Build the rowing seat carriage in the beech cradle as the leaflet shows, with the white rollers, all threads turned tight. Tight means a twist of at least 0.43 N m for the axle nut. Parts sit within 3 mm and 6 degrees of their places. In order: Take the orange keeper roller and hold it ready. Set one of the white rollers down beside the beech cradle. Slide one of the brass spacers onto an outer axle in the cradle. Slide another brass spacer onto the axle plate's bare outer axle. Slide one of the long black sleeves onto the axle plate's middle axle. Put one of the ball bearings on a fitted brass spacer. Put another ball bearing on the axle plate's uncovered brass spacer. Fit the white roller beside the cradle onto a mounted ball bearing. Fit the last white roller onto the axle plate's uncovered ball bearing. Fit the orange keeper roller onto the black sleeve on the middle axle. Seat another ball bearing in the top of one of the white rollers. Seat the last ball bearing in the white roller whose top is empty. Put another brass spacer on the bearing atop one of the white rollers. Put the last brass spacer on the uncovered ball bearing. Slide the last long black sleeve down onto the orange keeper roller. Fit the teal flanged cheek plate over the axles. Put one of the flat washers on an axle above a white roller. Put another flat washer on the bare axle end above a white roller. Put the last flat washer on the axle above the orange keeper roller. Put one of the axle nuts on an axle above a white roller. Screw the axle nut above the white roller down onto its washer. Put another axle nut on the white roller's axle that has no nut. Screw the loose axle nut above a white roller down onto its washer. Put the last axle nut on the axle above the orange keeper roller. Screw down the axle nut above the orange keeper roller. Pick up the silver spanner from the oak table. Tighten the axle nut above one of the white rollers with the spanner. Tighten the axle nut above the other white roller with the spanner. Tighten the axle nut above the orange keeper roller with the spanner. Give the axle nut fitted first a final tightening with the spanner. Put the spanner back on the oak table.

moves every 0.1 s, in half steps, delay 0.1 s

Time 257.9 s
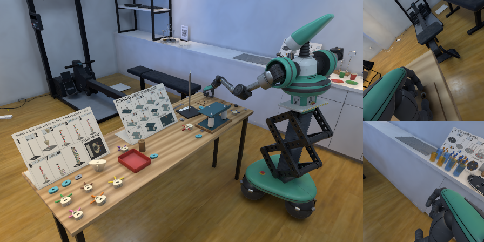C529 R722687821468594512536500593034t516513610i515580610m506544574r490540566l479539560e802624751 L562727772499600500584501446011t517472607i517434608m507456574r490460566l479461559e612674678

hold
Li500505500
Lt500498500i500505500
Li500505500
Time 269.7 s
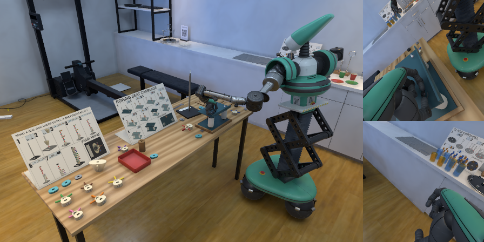C529 R722687821468594512535500593034t516513610i515580610m506544574r490540566l479539560e802624751 L554698638500600500450500413006t518468605i521437607m506457572r490460564l479461558e617655587

L500498498500436502500t500497501e557520476
L500500500500486502500t501499499i500502498
L500500500500532500500t501493496i501507495m500500498r500499498l500500498
L500500502502576500500t502486492i503513492m500500497r500500497l501500497
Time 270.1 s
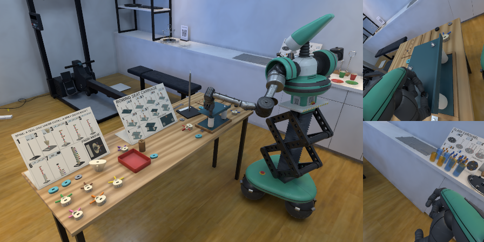C529 R722687821468594512536500593034t516513610i515580610m506544574r490540566l479539560e802624751 L554698637500600500480500402002t518465606i518440608m506457574r490460566l479461559e621657586

L500500504502606500500t502485491i503514491m500500497
L502500504500620500500i502515491m500500497r500500497l501499497e414448545
L502500502500618500500t501489494i499512493l500500498
L502498500500594500500t500496498i500504498m500500501r500499500l500500501
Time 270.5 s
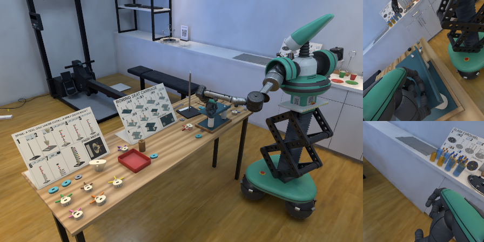C529 R722687821468594512535500593034t516513610i515580610m506544574r490540566l479539560e802624751 L554698638500600500419500441000t518464605i520440607m506457570r490460562l479460556e605648594

L502498500500562500500t500501500i501500500r500500502
L500500500500514500500i502499500e492488504
L500500498500470500500t500503501i501498500
L498500498500424500500t500503502i501497500
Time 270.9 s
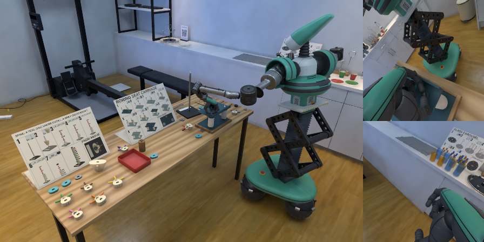C529 R722687821468594512535500593034t516513610i515580610m506544574r490540566l479539560e802624751 L554698638500600500405500469002t518465606i520439608m506457572r490460563l479461557e603645596

L498500498500394500500t500502501e561546460
L500500498500380500500t500502500i500498500m500500501r500500501l500500501
L500498496500384500500t500502499i498499500m500500502r500500502
L500498496500424500500l500500502
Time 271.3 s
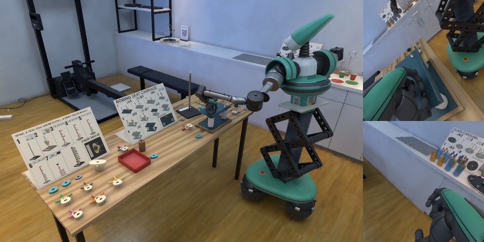C529 R722687821468594512535500593034t516513610i515580610m506544574r490540566l479539560e802624751 L554698638500600500450500414006t518468607i521436608m506457572r490460564l479461558e617655587

Lt500502500i498500500
L500500500500494500500
Li499500500m500500501
L500500500
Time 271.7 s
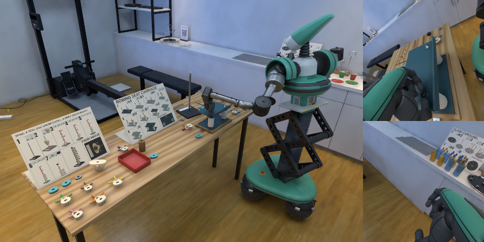C529 R722687821468594512536500593034t516513610i515580610m506544574r490540566l479539560e802624751 L554698637500600500471500404008t518470606i519436608m506457574r490460565l479461559e621657586

L500498500502498500500t500497500i500503500r500500501
L500498502502482500500t500495500i500505500e516502491
L500496502500470502500
L502498500500492502500i500503500
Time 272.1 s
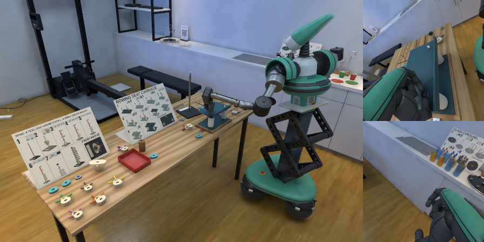C529 R722687821468594512535500593034t516513610i515580610m506544574r490540566l479539560e802624751 L554698638500600501479501402003t518467606i518439608m506457574r491460566l479461559e623657585

L502498500500530500500t500502500i500501500
L500500502500576500500t500496497i501507497m500500498r500500498l500500499
L500500504500606500500t502488493i503513492m500500497r500500497l500500497e417454537
L500500502500620500500t502484491i504516490m500500497l501500497
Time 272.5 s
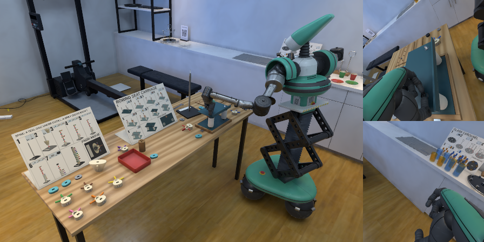C529 R722687821468594512536500593034t516513610i515580610m506544574r490540566l479539560e802624751 L554697638499600501450500413001t518466606i518442608m507457573r491460565l479461559e613653589

L502500500500618500500t502489494i502511493l501500499
L502498500500594500500t501497499i500505498m500500501r500500501l500500501
L500498500498562500500t500501500i500499500m500500502r500500502
L500500498498514500500t500502501l500500502e490486504
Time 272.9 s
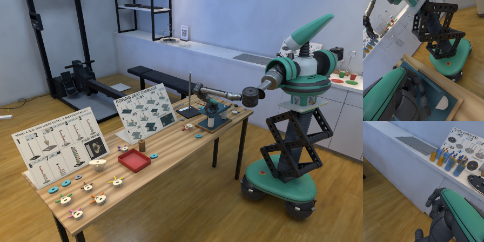C529 R722688821468594512536500593034t516513610i515580610m506544574r490540566l479539560e802624751 L555697638499600501407500464001t518465606i520442608m507457571r491460564l479461557e603646595

L500500498500468500500t500503500i499498500l500500501
L498500498500424500500t500504500i499497500
L498500498500394500500t500502500
L498500498500380500500t500501500e582550453
